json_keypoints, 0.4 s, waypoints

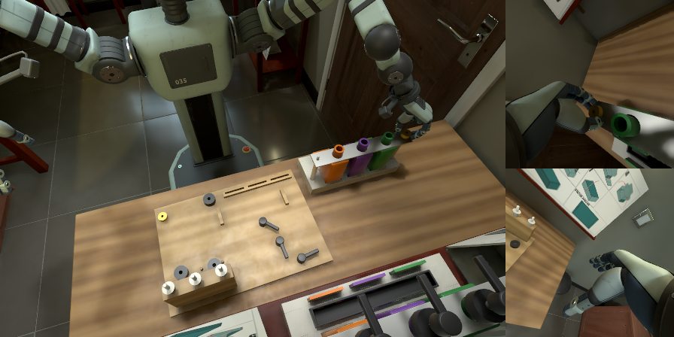R 475 -330 1138, 1 1 -100, 96 -29 0, 81, tips 13 -10 103, 18 89 104, 3 90 105, -11 90 102. L 492 506 932, -1 0 -100, -55 -84 1, 22, tips 12 -23 105, 20 -57 105, 5 -57 105, -8 -34 55. Base. Camera 852 -3 1536, -52 12 -84, 28 96 -3
{"right": {"points": [474.6, -330.2, 1257.9, 427.2, -315.0, 1137.7, 523.5, -344.1, 1138.2], "thumb": [12.5, -10.3, 103.3], "index": [17.7, 89.0, 104.3], "middle": [3.3, 89.6, 105.3], "ring": [-10.5, 89.9, 102.2]}, "left": {"points": [493.5, 506.3, 1052.4, 481.1, 488.6, 932.6, 503.8, 523.5, 932.3], "thumb": [12.1, -22.7, 104.5], "index": [19.5, -56.6, 105.2], "middle": [5.3, -57.2, 104.8], "ring": [-8.1, -33.8, 55.5]}, "base": [0.0, 0.0, 0.000]}

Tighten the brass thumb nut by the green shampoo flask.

{"right": {"points": [473.9, -329.6, 1258.4, 426.4, -314.5, 1138.3, 522.7, -343.5, 1138.6]}, "left": {"points": [493.7, 506.5, 1052.3, 481.9, 500.9, 932.4, 503.5, 511.7, 932.2], "thumb": [13.2, -31.0, 102.0], "index": [19.7, -53.3, 104.2], "middle": [5.3, -54.3, 103.8], "ring": [-8.1, -33.8, 53.5]}}
